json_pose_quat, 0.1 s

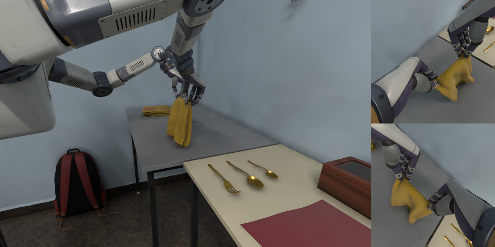R 610 8 986, -8 20 -98, 100 5 -7, 0, tips 16 38 125, 21 54 127, 4 53 126, -13 47 122, -27 49 109. L 644 125 985, -18 -14 -97, -84 54 8, 0, tips 16 -38 125, 21 -54 127, 3 -52 126, -13 -47 121, -28 -49 109. Camera 119 -618 1142, 57 76 -31, 80 -60 0
{"right": {"position": [0.610, 0.008, 0.986], "rotation": [0.100, -0.687, -0.718, -0.044], "gripper": 0.000, "thumb": [0.016, 0.038, 0.125], "index": [0.021, 0.054, 0.127], "middle": [0.004, 0.053, 0.126], "ring": [-0.013, 0.047, 0.122], "little": [-0.027, 0.049, 0.109]}, "left": {"position": [0.644, 0.125, 0.985], "rotation": [0.114, 0.477, -0.871, 0.017], "gripper": 0.000, "thumb": [0.016, -0.038, 0.125], "index": [0.021, -0.054, 0.127], "middle": [0.003, -0.052, 0.126], "ring": [-0.013, -0.047, 0.121], "little": [-0.028, -0.049, 0.109]}}

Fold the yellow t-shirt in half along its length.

{"right": {"position": [0.627, 0.022, 1.000], "rotation": [0.087, -0.690, -0.716, -0.051], "thumb": [0.019, 0.071, 0.109], "index": [0.019, 0.033, 0.118], "middle": [0.005, 0.044, 0.121], "ring": [-0.013, 0.046, 0.122], "little": [-0.028, 0.049, 0.109]}, "left": {"position": [0.662, 0.140, 0.999], "rotation": [0.103, 0.473, -0.875, 0.027], "thumb": [0.019, -0.070, 0.110], "index": [0.020, -0.033, 0.117], "middle": [0.005, -0.043, 0.121], "ring": [-0.012, -0.048, 0.122], "little": [-0.028, -0.050, 0.109]}}
